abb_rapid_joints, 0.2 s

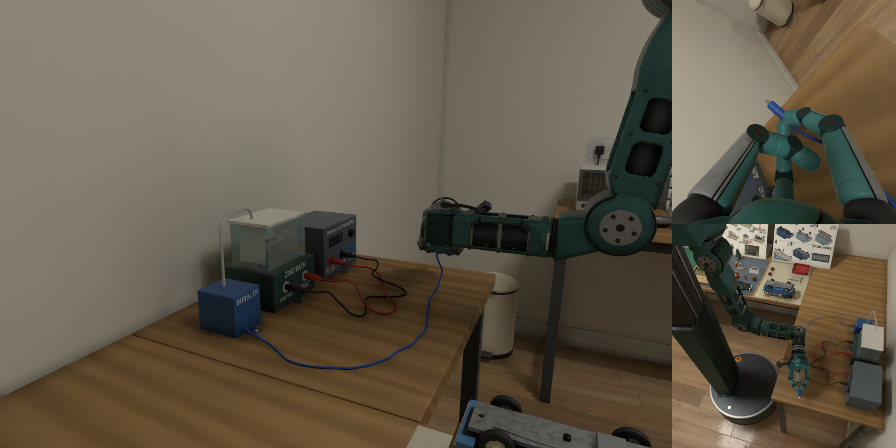R joints 11 2 89 -89 -78 -86, 389 -281 65, 5 -75 -66, 6 66 -75, 14, tips 0 29 104, 7 4 150, -8 5 150. Torso joints 703. Base. Camera 373 749 354, 24 -94 -23, -97 -25 -1
MoveAbsJ [11.5,1.8,88.5,-88.7,-78.5,-85.7], vmax, fine, tool0;
g_MoveTo 13.9;
Set_thumb [0.0,28.5,103.6];
Set_index [7.1,4.1,149.8];
Set_middle [-7.9,4.6,150.4];
Set_torso [702.5];
Set_base [0.0,0.0,0.0];

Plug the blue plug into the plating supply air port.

MoveAbsJ [17.2,-1.8,91.5,-92.9,-55.2,-83.0], vmax, fine, tool0;
g_MoveTo 0.4;
Set_thumb [0.0,28.9,104.1];
Set_index [-1.8,-0.5,144.4];
Set_middle [0.5,0.9,145.7];
